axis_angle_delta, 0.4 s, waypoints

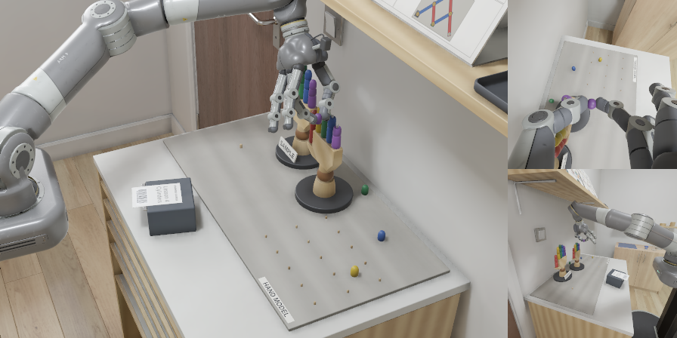R 734 -36 281, 5 -57 -82, -98 -18 7, 9, tips 0 -19 175, 30 98 175, 0 14 177, -30 100 175. Base. Camera 100 -1262 1127, 30 75 -59, 93 -37 0

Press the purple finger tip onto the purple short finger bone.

position: 4.9 -0.1 -1.1; rotation: -0.03 -0.81 0.59 0.5; gripper: 0.0; thumb: 0.0 2.5 -1.2; index: 0.0 -0.2 0.1; middle: 0.0 -3.9 -2.3; ring: 0.0 0.0 0.0
base: 0.0 0.0 0.0
